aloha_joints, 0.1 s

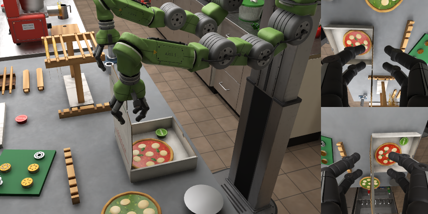R joints -2 43 58 14 74 -152 -105, 651 -137 1209, 1 17 -98, -99 10 1, 51, tips 18 -34 146, 18 33 146, -18 33 147, -18 -33 147. L joints 5 66 25 18 67 -143 -131, 701 210 1204, -1 -17 -99, 99 -10 0, 34, tips 18 25 147, 18 -25 146, -18 -25 147, -18 25 146. Torso joints 830. Base. Camera 978 1030 1826, -35 -75 -56, -91 41 2
[0.088, 1.159, 0.436, 0.312, 1.162, -2.496, -2.290, 0.27, 0.018, 0.025, 0.147, 0.018, -0.025, 0.146, -0.018, -0.025, 0.147, -0.018, 0.025, 0.146, -0.029, 0.751, 1.015, 0.249, 1.294, -2.646, -1.825, 0.40, 0.018, -0.034, 0.146, 0.018, 0.033, 0.146, -0.018, 0.033, 0.147, -0.018, -0.033, 0.147, 0.830, 0.000, 0.000, 0.000]

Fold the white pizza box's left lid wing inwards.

[0.089, 1.150, 0.451, 0.308, 1.169, -2.503, -2.285, 0.27, 0.018, 0.025, 0.147, 0.018, -0.025, 0.147, -0.018, -0.025, 0.147, -0.018, 0.025, 0.146, -0.031, 0.793, 0.931, 0.288, 1.256, -2.604, -1.860, 0.40, 0.018, -0.034, 0.146, 0.018, 0.033, 0.146, -0.018, 0.033, 0.146, -0.018, -0.033, 0.147, 0.829, 0.000, 0.000, 0.000]
